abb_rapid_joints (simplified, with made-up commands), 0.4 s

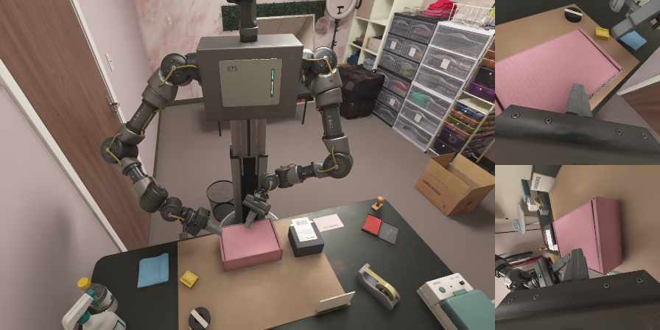R joints 26 46 -65 94 -33 5 -78, 405 -154 893, 13 79 -59, 16 -61 -78, 0. L joints 37 14 -123 96 41 -52 -130, 350 -36 849, 57 -48 -67, -64 -76 0, 0. Torso joints 934. Base. Camera 961 -57 1709, -76 3 -65, 6 100 -2
T_ROB_R: MoveAbsJ [25.7,46.0,-65.0,94.4,-32.6,5.5,-77.7], v10, fine, tool0;
T_ROB_R: g_MoveTo 0.0;
T_ROB_L: MoveAbsJ [37.1,14.4,-122.5,96.1,41.0,-51.7,-129.8], v10, fine, tool0;
T_ROB_L: g_MoveTo 0.0;
Set_torso [934.2];
Set_base [0.0,0.0,0.0];

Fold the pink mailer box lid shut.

T_ROB_R: MoveAbsJ [31.3,45.0,-70.1,99.2,-32.1,-5.0,-100.4], v60, fine, tool0;
T_ROB_R: g_MoveTo 0.3;
T_ROB_L: MoveAbsJ [36.9,14.3,-122.3,95.1,40.2,-51.1,-128.9], v10, fine, tool0;
